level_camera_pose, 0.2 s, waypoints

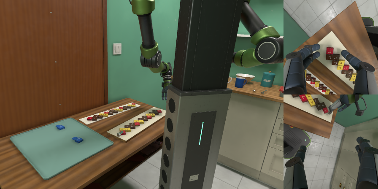R 333 326 1128, -17 83 53, 26 -48 84, 126, tips 0 -75 146, 12 74 147, -12 74 147. L 200 457 1287, 0 100 0, 16 0 -99, 54, tips 0 36 145, 12 -35 146, -12 -35 146. Base. Camera 570, 1 31 95, 100 -5 0
R583581532483583553526452584126t500500500i500500500m500500500 L550614572500600500516500401054t500500500i500500500m500500500 B500500500

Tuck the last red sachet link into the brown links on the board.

done
